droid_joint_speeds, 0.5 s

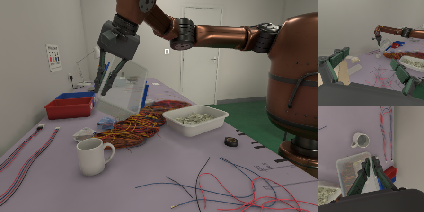R joints 72 69 -42 58 -132 102 -45, 667 -625 275, 6 -51 -86, 62 -65 43, 9. L joints 39 49 -4 107 -67 56 -58, 552 104 475, 31 -95 -7, -89 -27 -38, 138. Torso joints 392. Camera 1030 -198 373, -81 -50 -29, -52 85 -1

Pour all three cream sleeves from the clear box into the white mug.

[0.07, -0.21, -0.28, -0.21, -0.42, -0.43, -0.26, 1.00, 0.00, 0.00, 0.00, 0.00, 0.00, 0.00, 0.00, 0.00, 0.000]
